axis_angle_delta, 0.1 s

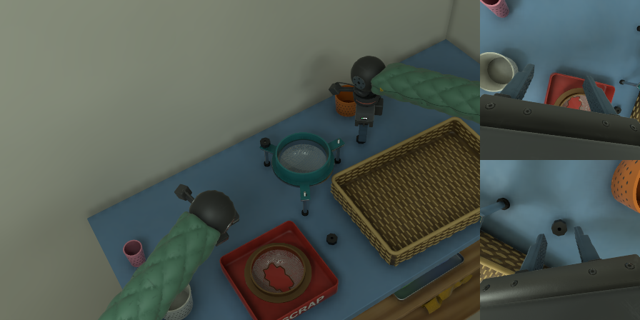R 979 -390 47, -1 0 -100, 78 -62 -1, 45. L 825 139 169, 41 -6 -91, 5 -99 9, 80. Camera 108 327 1288, 59 -23 -77, -47 -88 -9

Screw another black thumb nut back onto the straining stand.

right position: 0.0 0.1 -1.5; rotation: 0.11 0.71 -0.69 0.1
left position: 0.0 0.0 0.0; rotation: -0.63 0.74 0.22 0.1
